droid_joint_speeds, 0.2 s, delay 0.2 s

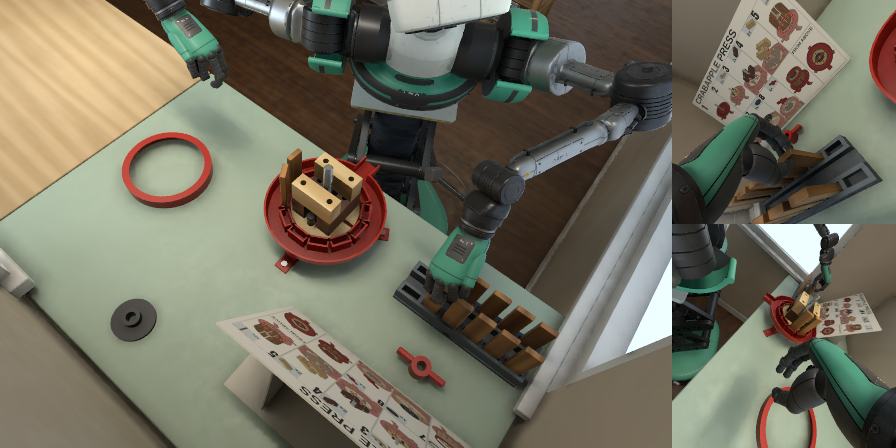R joints 128 119 -71 116 131 -106 -46, 271 -430 192, 0 0 -100, 51 86 0, 21, tips 15 28 124, 23 64 125, 6 65 126, -10 40 66, -22 39 60. L joints 140 36 -115 96 88 -55 29, 630 93 130, 11 18 -98, -86 50 0, 8, tips 15 -35 124, 23 -58 125, 6 -57 125, -10 -40 64, -21 -39 57. Torso joints 130. Base. Camera 975 -90 895, -50 -3 -87, -16 99 6

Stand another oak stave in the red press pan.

[0.00, 0.00, 0.00, 0.00, 0.00, 0.00, 0.00, 0.78, 0.000, 0.000, 0.000, 0.000, 0.000, 0.000, 0.000, 0.000, 0.000, 0.000, 0.000, 0.000, 0.000, 0.000, 0.000, 0.23, 0.01, 0.20, 0.04, 0.34, -0.21, -0.31, 1.00, 0.000, 0.000, 0.000, 0.000, 0.000, 0.000, 0.000, 0.000, 0.000, -0.002, 0.000, -0.007, -0.003, 0.000, -0.006, 0.001, 0.000, 0.000, 0.00]
